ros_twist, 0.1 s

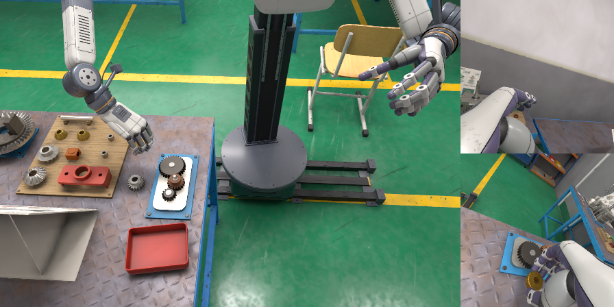R 386 -502 866, -1 0 -100, 54 84 -1, 24, tips 15 29 124, 22 68 125, 4 67 126, -12 62 121, -28 64 109. L 602 -5 1184, 9 -89 -44, -93 8 -36, 96, tips 15 12 123, 21 -106 124, 4 -106 125, -13 -107 122, -28 -104 102. Base. Camera 1004 -337 1547, -62 10 -78, 15 99 0

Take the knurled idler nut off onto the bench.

right_twist: {linear: {x: -0.029, y: -0.027, z: -0.134}, angular: {x: 0.00, y: 0.02, z: -0.22}}
right_gripper: {position: 0.009}
right_thumb: {thumb_x: 0.000, thumb_y: 0.000, thumb_z: 0.000}
right_index: {index_x: 0.000, index_y: 0.000, index_z: 0.000}
right_middle: {middle_x: 0.000, middle_y: 0.000, middle_z: 0.000}
right_ring: {ring_x: 0.000, ring_y: 0.000, ring_z: 0.000}
right_little: {little_x: 0.000, little_y: 0.000, little_z: 0.000}
left_twist: {linear: {x: 0.000, y: 0.000, z: 0.000}, angular: {x: 0.00, y: 0.00, z: 0.00}}
left_gripper: {position: 0.096}
left_thumb: {thumb_x: 0.000, thumb_y: 0.000, thumb_z: 0.000}
left_index: {index_x: 0.000, index_y: 0.000, index_z: 0.000}
left_middle: {middle_x: 0.000, middle_y: 0.000, middle_z: 0.000}
left_ring: {ring_x: 0.000, ring_y: 0.000, ring_z: 0.000}
left_little: {little_x: 0.000, little_y: 0.000, little_z: 0.000}
cmd_vel: {linear: {x: 0.000, y: 0.000}, angular: {z: 0.00}}
